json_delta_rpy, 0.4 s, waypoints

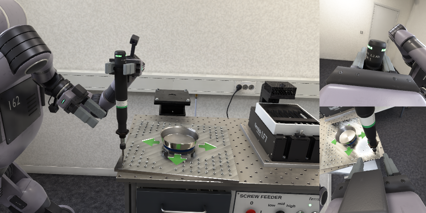R 372 14 171, 78 -10 -62, -13 -99 0, 60. L 449 -37 346, -12 -98 17, -99 12 0, 41. Camera 580 -783 526, -1 93 -36, 100 2 3

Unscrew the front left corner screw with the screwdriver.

{"right": {"position": {"x": 0.4, "y": 0.0, "z": 0.1}}, "left": {"position": {"x": 2.3, "y": -2.4, "z": -2.1}, "rotation": {"roll": -0.1, "pitch": -0.1, "yaw": 0.0}, "grip": 0.34}}
